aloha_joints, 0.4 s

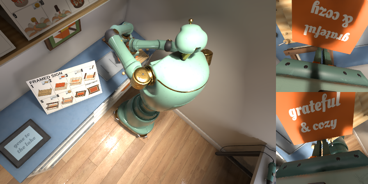R joints 60 -5 -78 84 94 -122 125, 379 92 866, 1 0 -100, -2 -100 0, 6. L joints 97 12 -123 74 121 -70 -104, 526 86 867, -1 -1 -100, 2 100 -1, 7. Torso joints 348. Base. Camera -206 593 1986, 23 -36 -90, -41 -88 24
[1.702, 0.216, -2.141, 1.292, 2.108, -1.215, -1.810, 0.06, 1.047, -0.080, -1.362, 1.467, 1.632, -2.135, 2.180, 0.05, 0.348, 0.000, 0.000, 0.000]

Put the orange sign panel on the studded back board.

[1.701, 0.219, -2.141, 1.300, 2.120, -1.221, -1.809, 0.07, 1.050, -0.079, -1.362, 1.466, 1.622, -2.137, 2.178, 0.07, 0.348, -0.004, 0.003, -0.044]
